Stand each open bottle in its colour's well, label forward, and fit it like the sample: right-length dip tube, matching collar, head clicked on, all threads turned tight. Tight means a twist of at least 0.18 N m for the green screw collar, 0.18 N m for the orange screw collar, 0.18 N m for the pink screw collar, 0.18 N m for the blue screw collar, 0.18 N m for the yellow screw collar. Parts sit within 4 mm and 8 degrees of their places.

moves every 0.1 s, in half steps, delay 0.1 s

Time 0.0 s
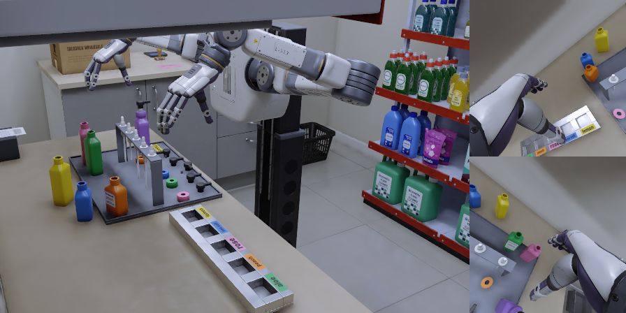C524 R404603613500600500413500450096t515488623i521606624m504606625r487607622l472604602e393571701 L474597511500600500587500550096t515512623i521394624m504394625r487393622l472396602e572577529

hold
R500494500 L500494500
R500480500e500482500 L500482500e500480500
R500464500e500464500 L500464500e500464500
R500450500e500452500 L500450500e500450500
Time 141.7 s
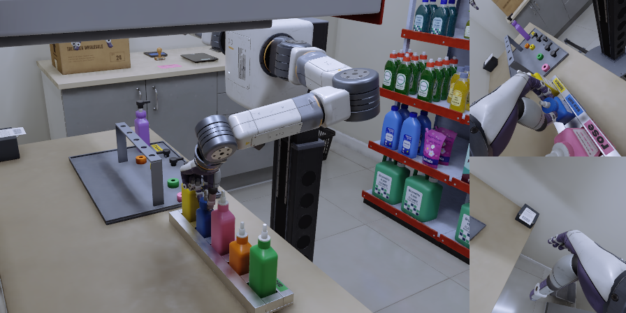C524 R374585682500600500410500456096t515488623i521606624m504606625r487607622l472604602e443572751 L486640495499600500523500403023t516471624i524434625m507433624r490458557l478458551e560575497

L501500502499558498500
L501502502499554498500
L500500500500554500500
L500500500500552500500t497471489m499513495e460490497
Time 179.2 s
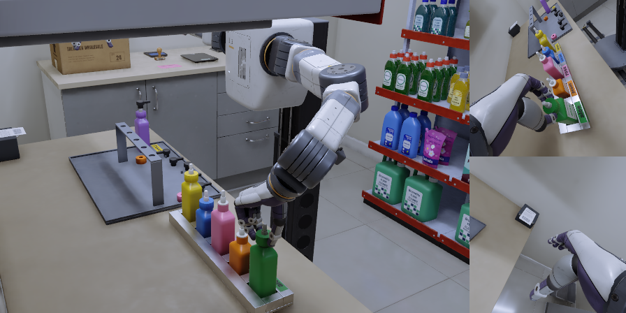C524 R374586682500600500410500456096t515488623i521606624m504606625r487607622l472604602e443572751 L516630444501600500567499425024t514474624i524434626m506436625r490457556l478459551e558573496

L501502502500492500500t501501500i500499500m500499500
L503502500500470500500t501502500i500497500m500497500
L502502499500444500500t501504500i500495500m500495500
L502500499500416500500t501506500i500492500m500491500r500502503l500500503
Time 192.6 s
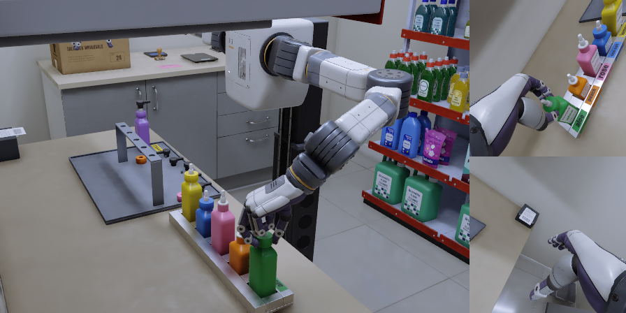C524 R374585682500600500410500456096t515488623i521606624m504606625r487607622l472604602e444571751 L516631443499600499600501497022t520472624i524432626m506437624r490457556l478458551e585577507

L501498502500496500500t492475491i498516495m500508497
L500498500500490500500t496489497i499507498m500503499
L500500500500486500500t501501500i500499500m500499500
L498496501500488500500t501503500i500497500m500497500
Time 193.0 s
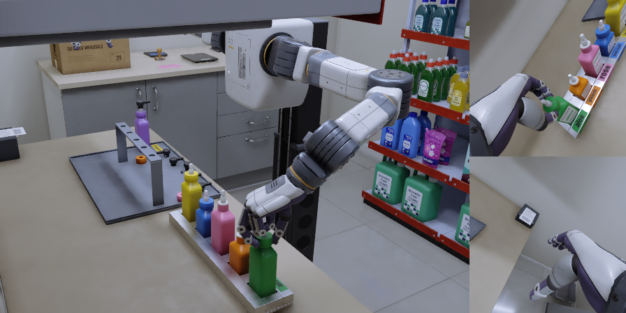C524 R374585682500600500410500456096t515488623i521606624m504606625r487607622l472604602e444571751 L516631443499600499600501504024t519473624i523431626m506436625r490457556l478458551e586578508

L500474500500492500500t501504500i500496500m500496500
L498448501500496500500t498514500i500487500m500485500r500501504l501502502
L489434512500490500500t497513500i500490499r500501503l500501503
L475434527500480500500t496509500r500502506l501502506
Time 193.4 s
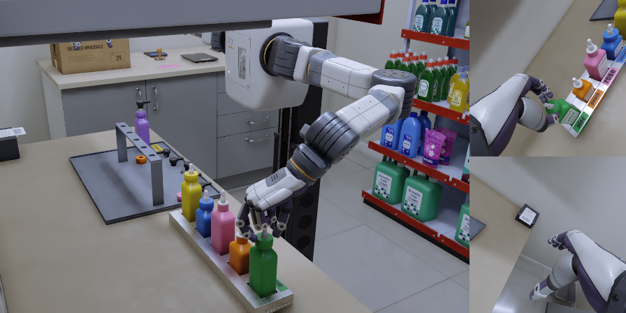C524 R374585682500600500410500456096t515488623i521606624m504606625r487607622l472604602e444571751 L516622444499600499599501510048t518485624i524420626m506423625r490458558l478460553e588578509

L454456551500468500500t497502500i500499500r500501504
L434478571500462500500l500500503
L425494584502460499500r500500502l500500502e516502512
L424498587501458502500m500500501r500500502l500500502e503502503
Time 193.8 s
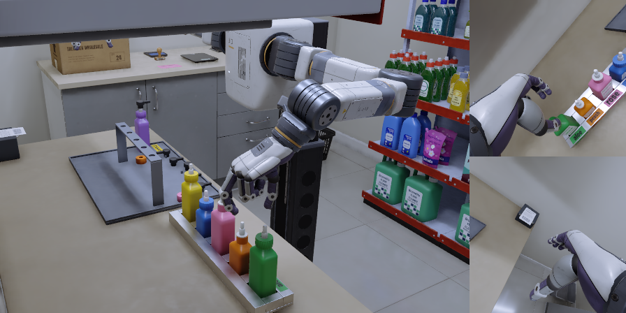C524 R374585682500600500410500456096t515488623i521606624m504606625r487607622l472604602e444571751 L506616455500600499595501531052t516487624i524419625m506420625r490459562l478460557e592578512

L429502589501458502500r500500502e499498498
L431502594501460502500r500500502e486494491
L436502598501460502500
L441502596501460502500
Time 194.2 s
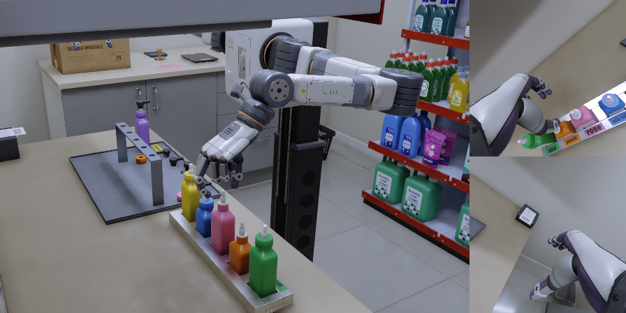C524 R374585682500600500410500456096t515488623i521606624m504606625r487607622l472604602e444571751 L491616473500600499583501556052t516487624i524419626m506420626r490459565l478461559e590577510

L443502600503460500500
L446502600503460500500
L452502603502460499500
L456502605500462500500
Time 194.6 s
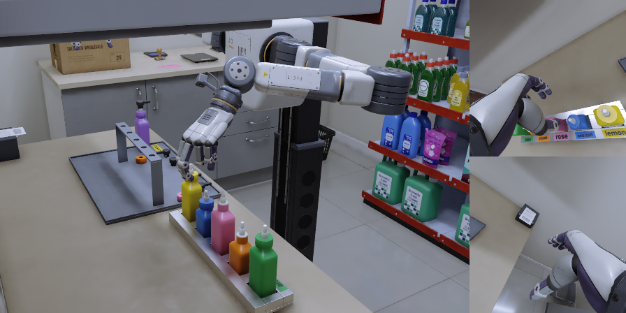C524 R374585682500600500410500456096t515488623i521606624m504606625r487607622l472604602e444571751 L480617494500600500564500577052t516487624i524419626m506420626r490459565l478461559e576574502

L460502606500464500500
L463502607503466500500e369482468
L467502611503468500500
L473506609502470499500
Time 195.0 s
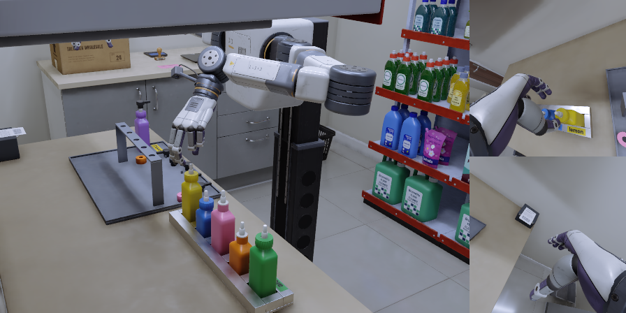C524 R374586682500600500410500456096t515488623i521606624m504606625r487607622l472604602e444571751 L472617516499600500542501591052t516487624i524419626m506420626r490459565l478461559e551571495

L479528603502474499500e354492500
L483552594502478499500e363488513
L488578571500484500500e387488519
L492598549500488500500e408496522
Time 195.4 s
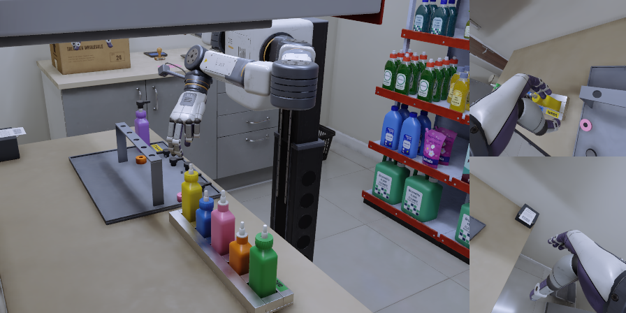C524 R374586682500600500410500456096t515488623i521606624m504606625r487607622l472604602e443572751 L468624537500600499526501596052t516487624i524419626m506420626r490459565l478461559e523569497

L495608528503492500500e435518520
L496608517503494500500e454540511
Re504492502 L499592508e473546508
L501566504
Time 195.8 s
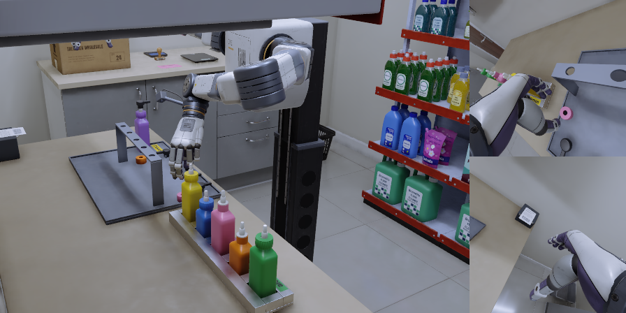C524 R374585682500600500410500456096t515488623i521606624m504606625r487607622l472604602e444571751 L467648543500600500521500598052t516487624i524419626m506420626r490459565l478461559e512575500

L501536502
L500512500
hold
hold
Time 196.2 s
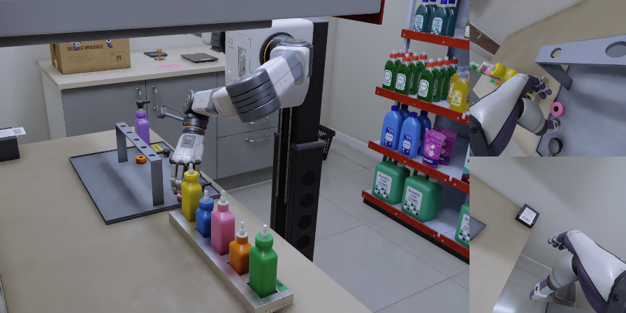C524 R374586682500600500410500456096t515488623i521606624m504606625r487607622l472604602e444571751 L467653543500600500521500598052t516487624i524419626m506420626r490459565l478461559e511578500

hold
hold
L500498500
hold
hold
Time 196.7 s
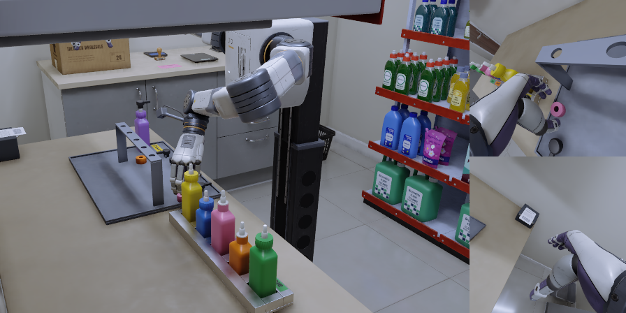C524 R374585682500600500410500456096t515488623i521606624m504606625r487607622l472604602e444571751 L467652543500600500521500598052t516487624i524419626m506420626r490459565l478461559e511578500

hold
L501516502t499488500i500512500m500512500
L503534503499500498500
L501542502t500489500i500513500m500513500
L500538500t500491500i500506500m500506500
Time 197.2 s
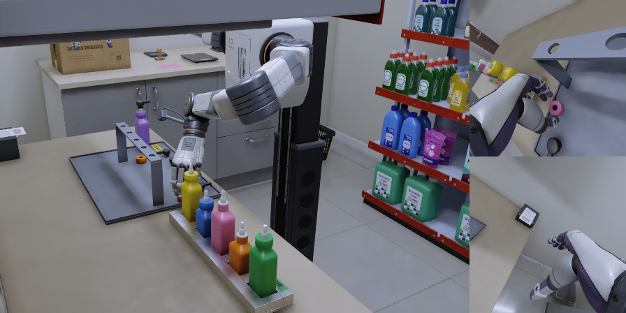C524 R374585682500600500410500456096t515488623i521606624m504606625r487607622l472604602e444571751 L467658543500600500521500598029t515476624i524431626m506432626r490459565l478461559e510581501

L500522500t500497500m500505500
Lt501495498i499504498m500502498
L501508502t502487496i499508498m500505498r500500497l501500498
Lt502480494i499511497m500508497
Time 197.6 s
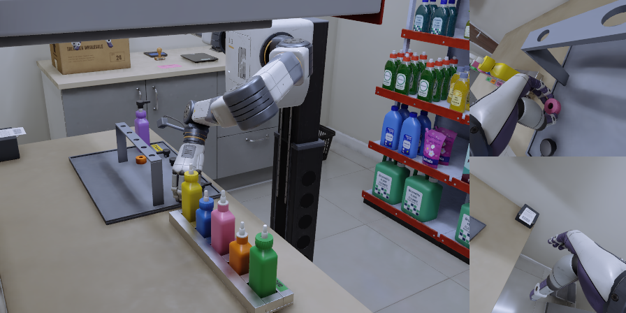C524 R374585682500600500410500456096t515488623i521606624m504606625r487607622l472604602e444571751 L467660543500600499521501598025t515474624i524433625m506435625r490459565l478461559e510582501

L501502502r500500497l501500497
L501484502502498499500t502480494i498512497m500508498r500500497e500484497
L500458500502494499500l501500498
L500426497500486500500t503484496i498511497m500507498r500500497l500500498
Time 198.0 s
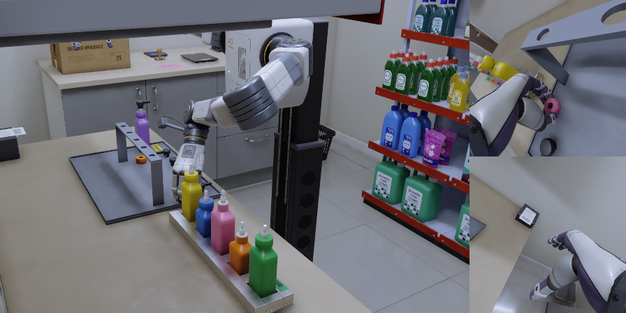C524 R374585682500600500410500456096t515488623i521606624m504606625r487607622l472604602e444571751 L467656543500600500519500598023t514473624i524434626m506436625r490460561l479460556e510580501

Re500502500 L506406495500478500500t502487497i499509498m500505499l500500498e509452495
L513396491500474500500t502486496i499510497m500506498r500499497l500500498e510424496
L520394483500470500500t502483495m500507497l500499498e517400501
L538406467500468500500t503481494i498512496m499508497r500499498l500499498e544400499
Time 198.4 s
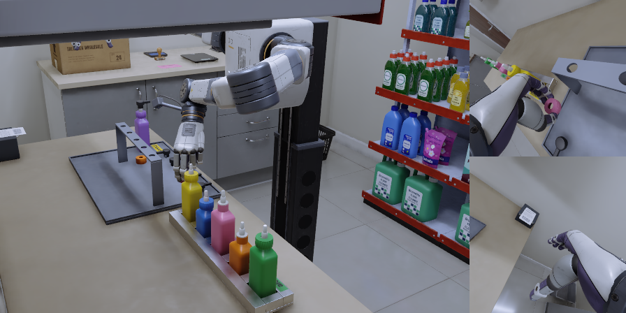C524 R374586682500600500410500456096t515488623i521606624m504606625r487607622l472604602e444571751 L469639541500600500505500600023t515473624i524434626m506436625r490459558l479460553e512566500

L554424453499466498500t503480494e575440485
L568452435499468498500r500499499l500499499e604490476
L574470420500472500500e626516478
L569480411500476500500e637522484
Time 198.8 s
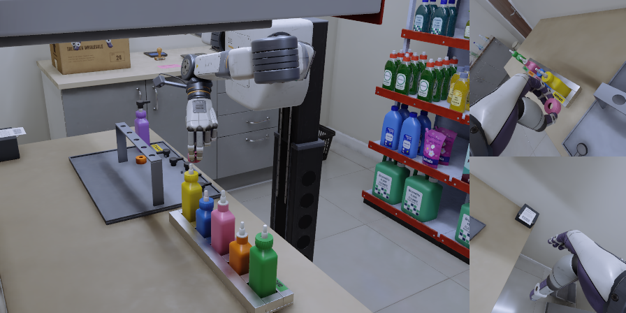C524 R374585682500600500410500456096t515488623i521606624m504606625r487607622l472604602e444571751 L482624529500600500480500598023t515473624i524434625m505437625r490458557l478459551e533560496

L559482406499476498500t502483495i499510497m500506498r499499499e629524493
L551482403499478498500t503481495i499511497
L541480398499480498500t503480494i498512496m500507497
L533480395499484498500
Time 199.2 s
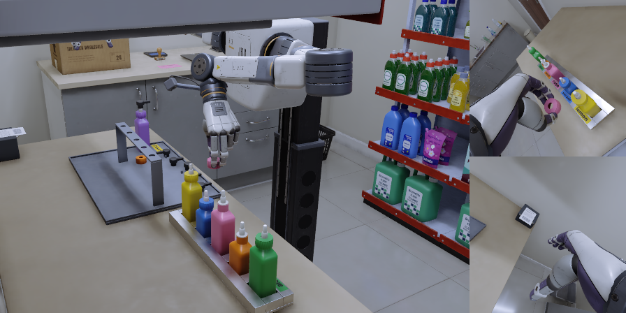C524 R374585682500600500410500456096t515488623i521606624m504606625r487607622l472604602e444571751 L492621511500600500466500594023t515473624i524434625m506437625r490457556l478459551e558566497

L525480391497488500500
L513482390
L505486393
L499494413497498500500
